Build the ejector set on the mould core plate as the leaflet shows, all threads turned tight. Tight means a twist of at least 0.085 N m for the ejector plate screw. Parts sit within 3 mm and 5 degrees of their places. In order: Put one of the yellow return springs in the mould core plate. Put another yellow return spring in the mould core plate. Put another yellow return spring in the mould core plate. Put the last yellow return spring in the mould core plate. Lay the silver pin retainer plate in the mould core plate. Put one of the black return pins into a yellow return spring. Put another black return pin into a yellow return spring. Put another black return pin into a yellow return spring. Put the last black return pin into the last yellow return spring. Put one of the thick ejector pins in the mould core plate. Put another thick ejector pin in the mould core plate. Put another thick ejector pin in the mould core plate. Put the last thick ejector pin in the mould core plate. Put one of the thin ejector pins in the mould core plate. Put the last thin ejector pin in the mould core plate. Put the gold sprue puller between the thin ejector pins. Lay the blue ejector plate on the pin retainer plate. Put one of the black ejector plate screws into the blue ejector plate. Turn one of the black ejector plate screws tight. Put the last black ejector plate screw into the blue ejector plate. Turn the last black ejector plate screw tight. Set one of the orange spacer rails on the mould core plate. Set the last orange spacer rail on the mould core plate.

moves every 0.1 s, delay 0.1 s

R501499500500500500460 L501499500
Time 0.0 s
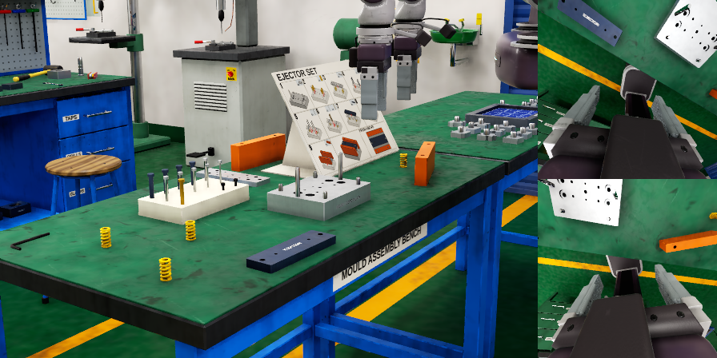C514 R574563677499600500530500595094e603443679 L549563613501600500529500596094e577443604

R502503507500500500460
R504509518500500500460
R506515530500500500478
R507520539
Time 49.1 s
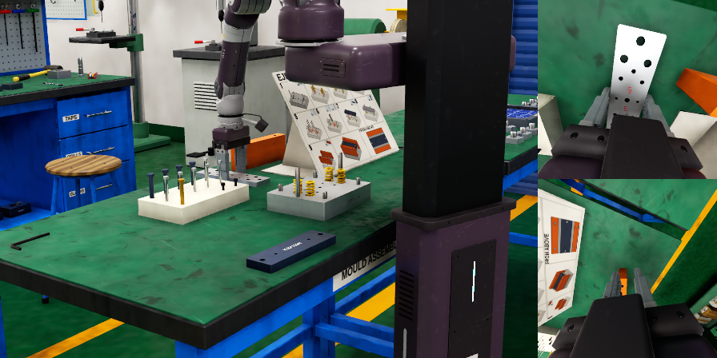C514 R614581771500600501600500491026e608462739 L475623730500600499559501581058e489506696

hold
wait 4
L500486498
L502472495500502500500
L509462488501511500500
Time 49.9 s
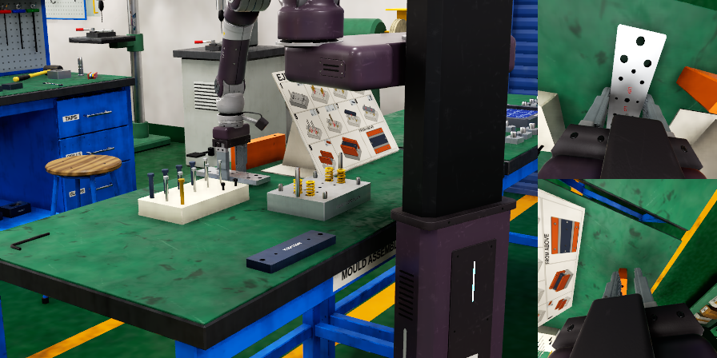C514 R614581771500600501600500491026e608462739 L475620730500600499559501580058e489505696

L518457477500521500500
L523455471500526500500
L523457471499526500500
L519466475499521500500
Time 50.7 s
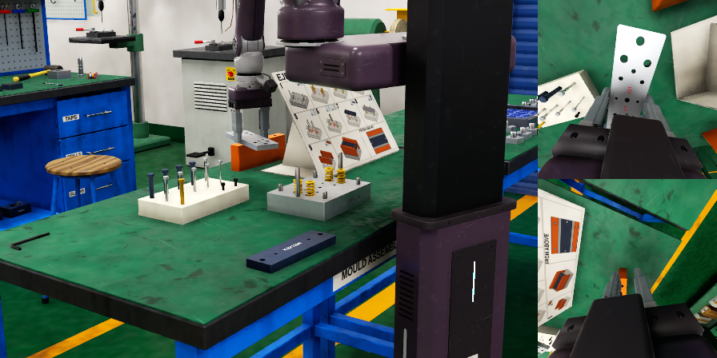C514 R614581771500600501600500491026e608462739 L488595714500600499591500541058e496473689

hold
hold
B495505497
B487513492
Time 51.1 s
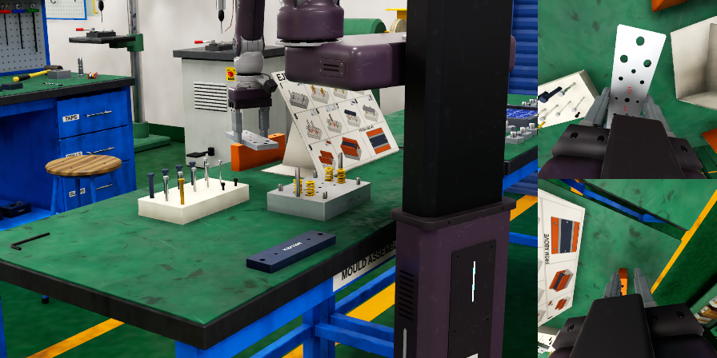C514 R614581771500600501600500491026e608461739 L487595714500600499591500541058e496473689

B477522486
B469529481
B462536478
B458541475
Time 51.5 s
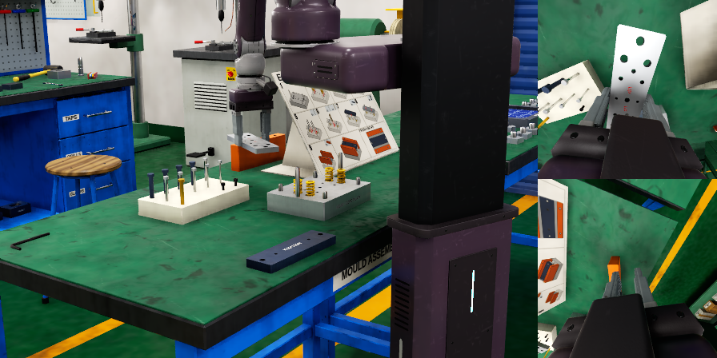C514 R618581754500600501599500487026e610461725 L488595703500600499593500537058e496473679

B455544473
B455544472
B457542474
B461538476
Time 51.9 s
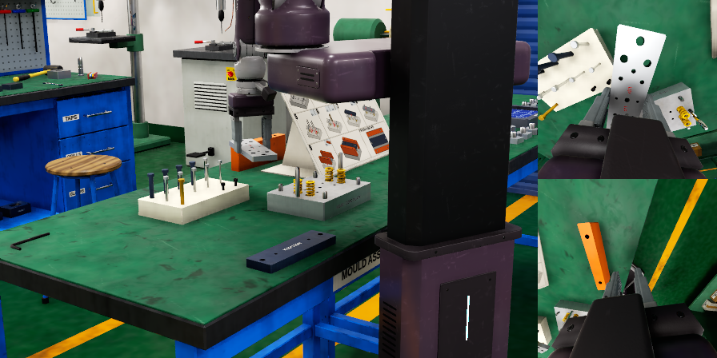C514 R622581723500600501598500479026e612461696 L489595682500600499596500529058e494473659

B466532480
B474525484
B483516489
B492507495
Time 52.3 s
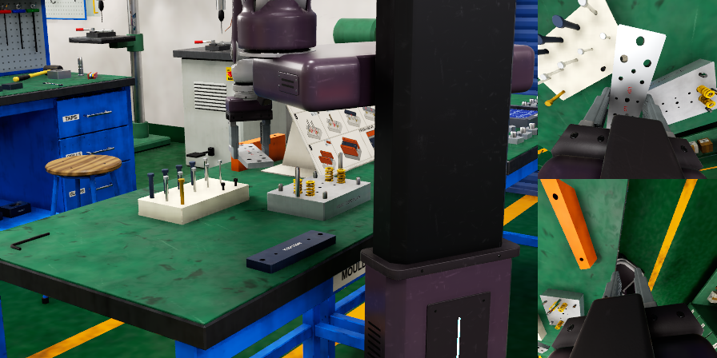C514 R623580701500600502596501473026e611462673 L488595668500600500597500524058e492473644

hold
hold
hold
hold
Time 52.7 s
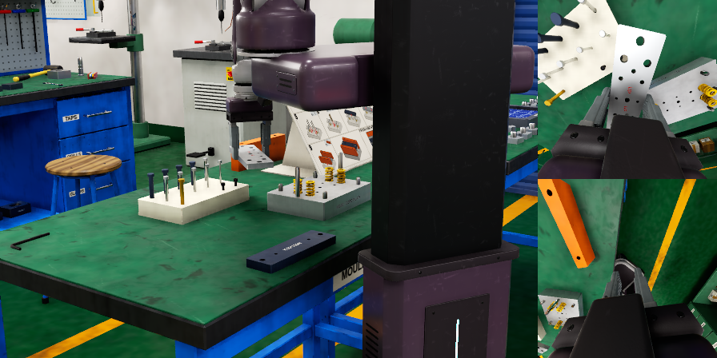C514 R623581701500600501596500473026e611462670 L488596669500600499597500524058e492473642

hold
hold
hold
hold
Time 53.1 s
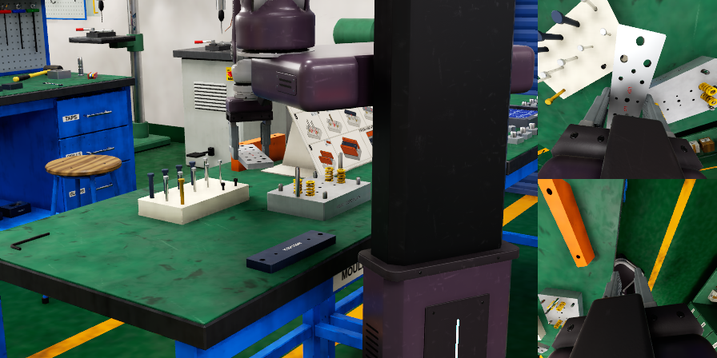C514 R623581700500600501596500473026e611461669 L488595667500600499597500524058e492473641

hold
L504488498
L510480498500502500500
L521484499500512500500
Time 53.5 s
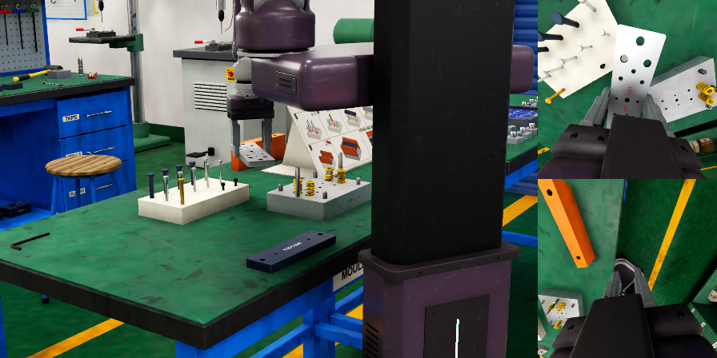C514 R623581700500600501596500473026e611462670 L489593668500600499597500524058e492472641

L532493499500524500500
L543499500500531500500
L550500501500534500500
L553501500500534500500
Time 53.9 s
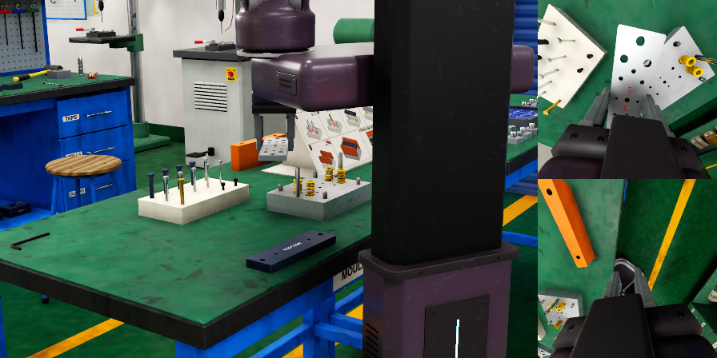C514 R623581700500600501596500473026e611462670 L505592668499600499599500487058e502470641

L552501500500533499500
L542500499500527499500
L529498499501519499500
L515497499501510499500
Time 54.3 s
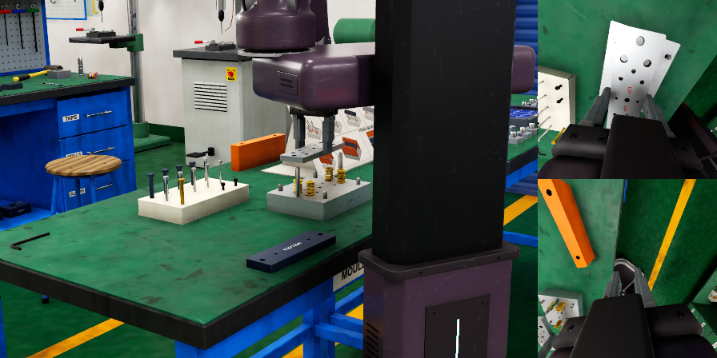C514 R624581700500600501596501473026e611461670 L524593669499600499584500446058e517472641

hold
L500497499500501500500
L499496499
hold
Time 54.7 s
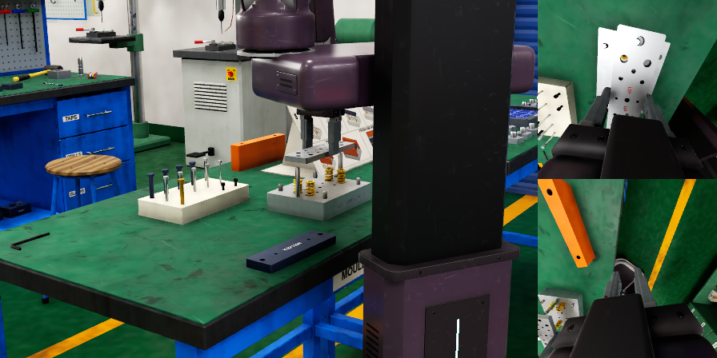C514 R623581700500600501596500473026e611461670 L527594669500600499580500441058e519473640

L500496499
hold
L499499499
L498503499
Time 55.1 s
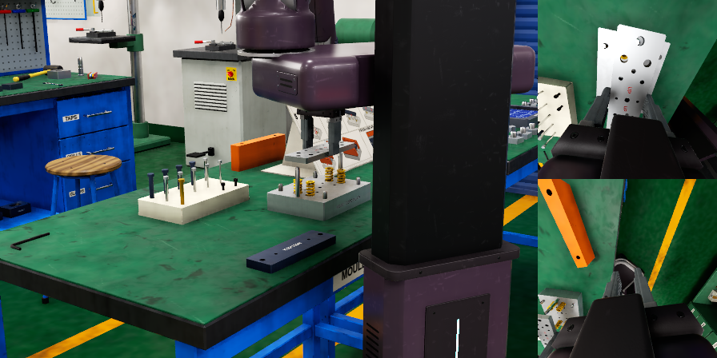C514 R623581700500600501596501473026e611461670 L527594669500600499580500441058e519473640

L498506498501499499500
L499507498
L499508499
L499510499
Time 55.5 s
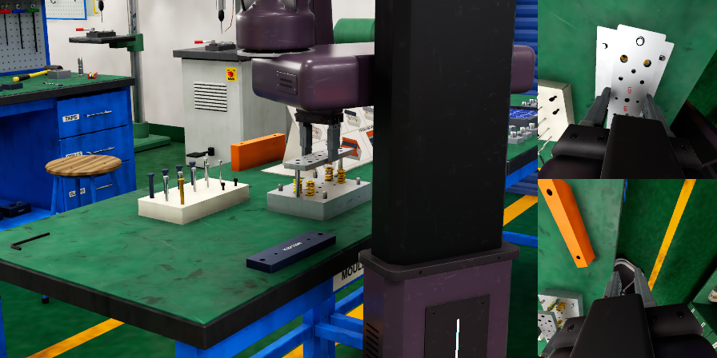C514 R623581700500600501596500473026e611461670 L526598669500600500581499441058e519476641

L500512499
L500513499
L500509499
L500502499
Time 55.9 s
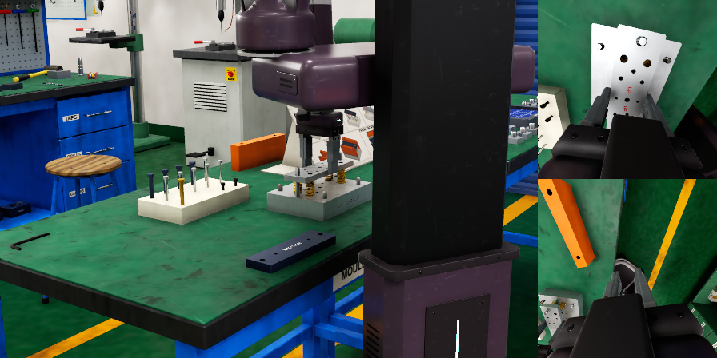C514 R623581700500600501596500473026e611461670 L526605669500600500581499441058e519482643

hold
hold
hold
L500500499500500500514
hold
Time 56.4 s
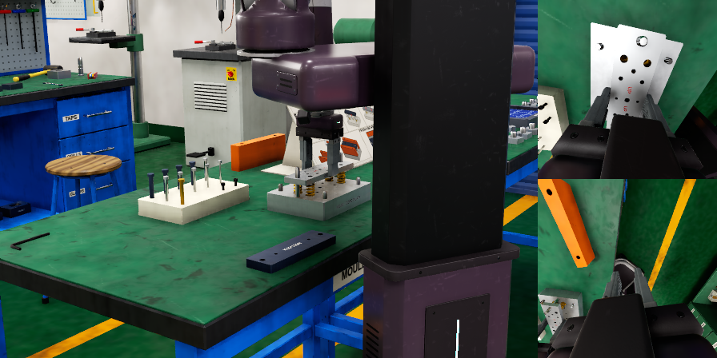C514 R623581700500600501596500473026e611462670 L526605669500600500581500441058e519483644

hold
L499500498
L499494498
L499483498
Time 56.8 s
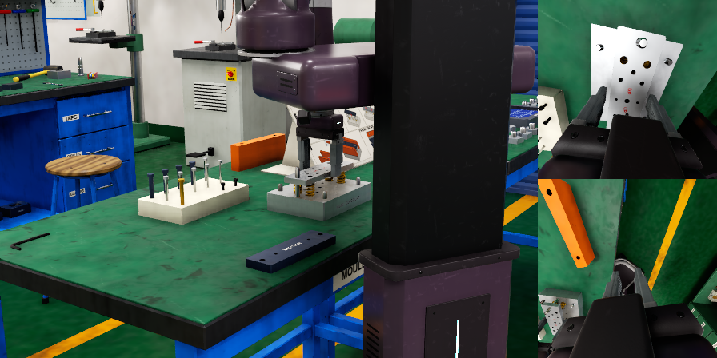C514 R623581700500600501596501473026e611462670 L526605669500600500581500441072e520483644

L495478499500500500460
L487482501500500500460
L476489503500500500474
L463494507
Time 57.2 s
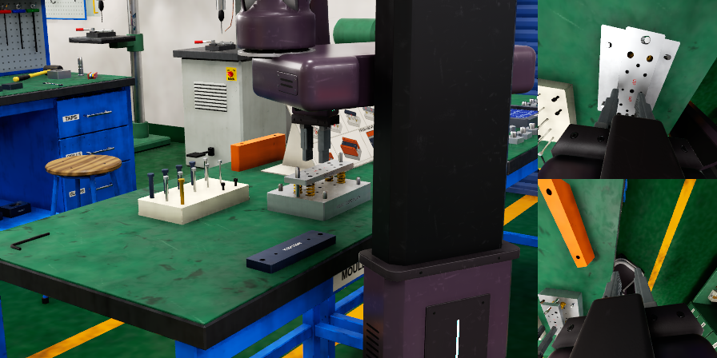C514 R623581700500600501596501473026e611462670 L523598670500600500581500441032e517477642

L454497509
L450497509
L449497510
L450497510500500501500
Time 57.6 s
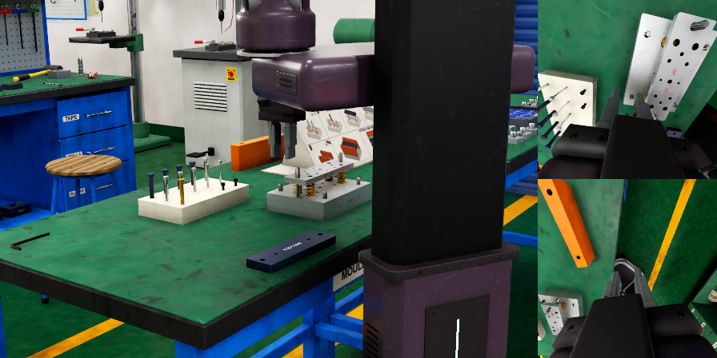C514 R623581700500600501596500473026e611462670 L503597674501600500581499441028e504476644

L450497509
L450497509
L449497510
L449498510
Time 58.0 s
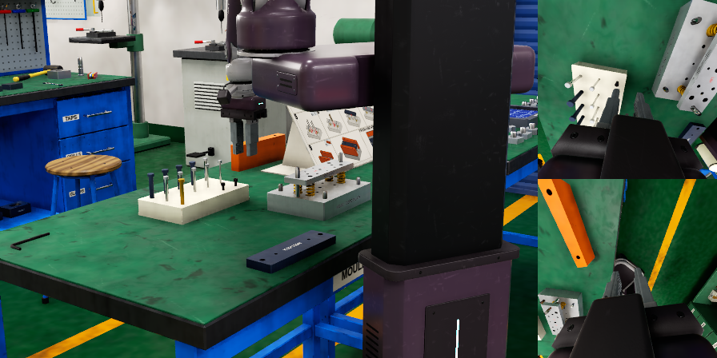C514 R623581700500600501596501473026e611462670 L482596678501600499581499441028e490477644

L449498510500500501500
L450497510
L457497508
L467498506
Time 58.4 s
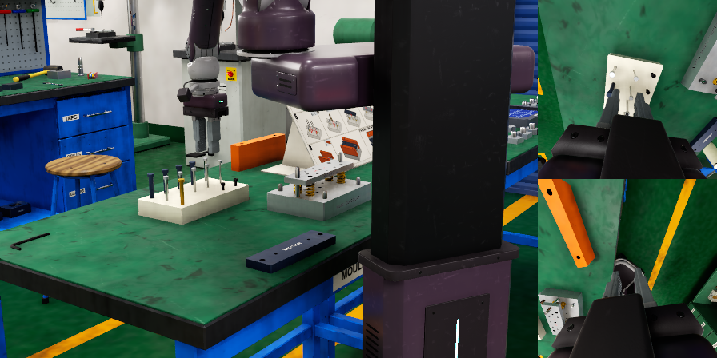C514 R623581700500600501596501473026e611462670 L461595683501600499581499441028e477482643

L480498503
L492499500
L498499500
hold
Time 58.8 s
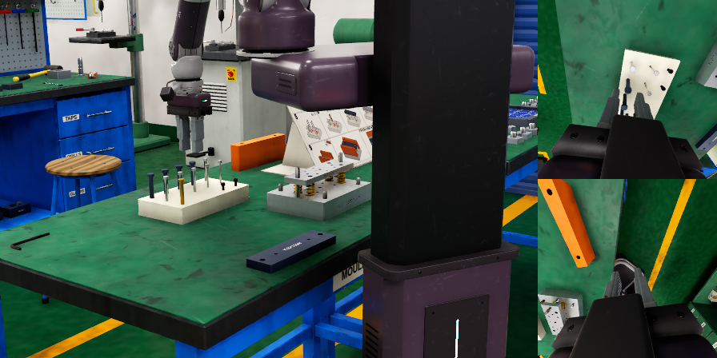C514 R623581700500600501596500473026e611462670 L454595685501600499581499441028e472485643

L500499499
L500504498
L500512498
L500516498
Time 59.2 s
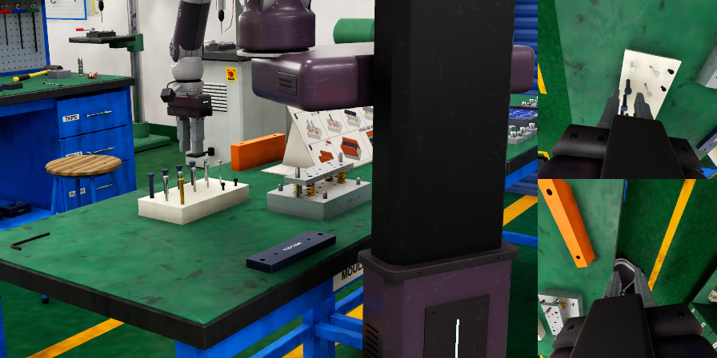C514 R623581700500600501596500473026e611462670 L454596685500600499581499441028e472485643

L500515498
L500511498
hold
hold
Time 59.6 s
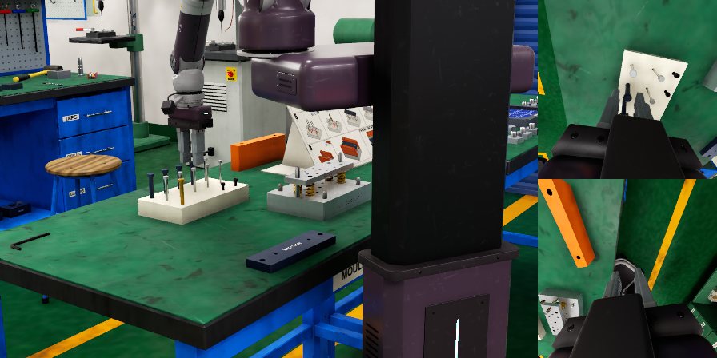C514 R623581700500600501596500473026e611462670 L454602684501600499581499441028e471491644

L500499499500500501472
L500499499
hold
hold
